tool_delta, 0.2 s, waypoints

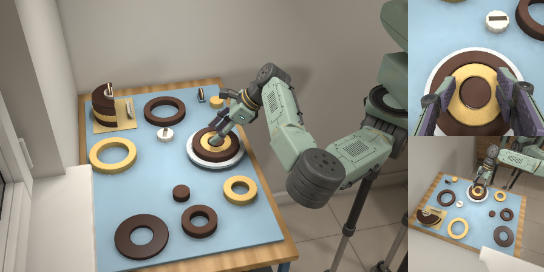R 36 854 989, -60 80 6, 10 0 99, 55. Base. Camera 943, 0 66 75, 100 0 0

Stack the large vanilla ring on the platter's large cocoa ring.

R535500507500497499500 B500500500
